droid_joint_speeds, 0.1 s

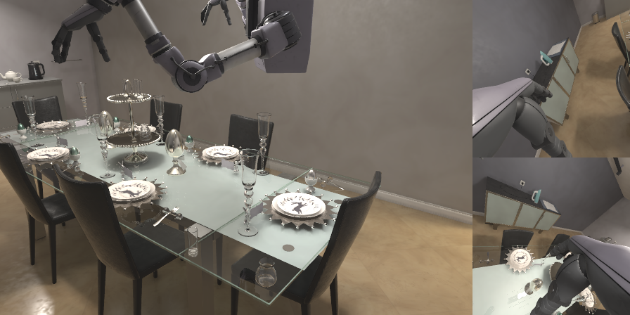R joints 62 98 134 -66 103 -135, 216 -313 809, 0 0 -100, 100 0 0, 96, tips 15 -12 123, 26 105 124, 5 106 125, -16 106 122, -40 102 103. L joints 62 16 89 15 -114 0, 627 372 710, 0 0 -100, -100 0 0, 96, tips 15 12 123, 26 -105 124, 5 -106 125, -16 -106 122, -40 -102 103. Torso joints 786. Base. Camera 336 1406 791, -11 -93 -35, -99 12 0

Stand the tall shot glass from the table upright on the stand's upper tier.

[0.00, 0.00, 0.00, 0.00, 0.00, -0.01, 0.00, 0.000, 0.000, 0.000, 0.000, 0.000, 0.000, 0.000, 0.000, 0.000, 0.000, 0.000, 0.000, 0.000, 0.000, 0.000, -0.07, 0.03, 0.03, 0.09, 0.04, -0.04, 0.00, 0.000, 0.000, 0.000, 0.000, 0.000, 0.000, 0.000, 0.000, 0.000, 0.000, 0.000, 0.000, 0.000, 0.000, 0.000, 0.000, 0.000, 0.000, 0.00]
